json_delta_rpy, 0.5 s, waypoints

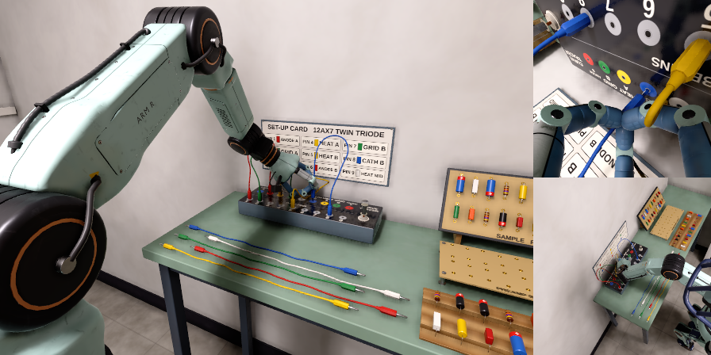R 649 90 93, 55 -54 -64, 42 84 -35, 0, tips 0 -7 133, 6 4 131, -7 7 134. Base. Camera -65 -344 428, 71 61 -34, 64 -76 -3

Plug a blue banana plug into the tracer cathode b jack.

{"arm": {"position": {"x": -1.8, "y": 1.8, "z": -6.4}, "rotation": {"roll": 13.1, "pitch": 16.1, "yaw": 4.8}, "grip": 0.05, "thumb": {"thumb_x": 0.0, "thumb_y": 16.0, "thumb_z": -12.9}, "index": {"index_x": -15.1, "index_y": -9.0, "index_z": -13.7}, "middle": {"middle_x": 18.8, "middle_y": -13.9, "middle_z": -17.9}}}
